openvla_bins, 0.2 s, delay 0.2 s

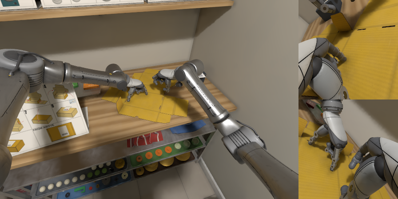R 62 -70 770, -19 58 79, -76 -59 26, 24, tips 15 23 122, 17 79 123, 6 47 81, -11 43 71. L -68 -17 838, 1 71 71, -85 38 -37, 76, tips 8 13 132, 17 -111 134, 6 -47 80, -10 -43 72. Base. Head 5 44. Camera 587, 0 -72 -70

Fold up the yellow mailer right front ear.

139 160 113 126 130 128 58 128 128 128 128 128 128 128 128 128 128 128 128 128 128 128 128 128 128 151 128 128 128 128 128 128 128 128 128 128 128 128 128 128 128 128 128
